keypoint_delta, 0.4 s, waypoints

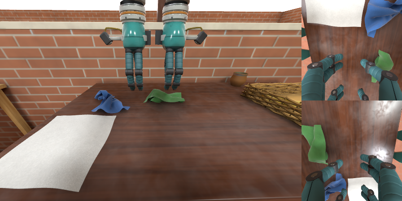R 58 98 308, 0 100 0, 2 0 -100, 42, tips 0 -30 146, 12 28 147, -12 28 147. L -42 99 304, 0 100 1, -1 -1 100, 42, tips 0 30 145, 12 -29 147, -12 -29 147. Base. Head 0 29. Camera 260, 0 48 88, 100 0 0

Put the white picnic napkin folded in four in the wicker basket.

R500500500501501505501501496t500500500i500499500m500499500 L500500500501501505501501496t500500500i500500500m500500500 B492560499 E500500
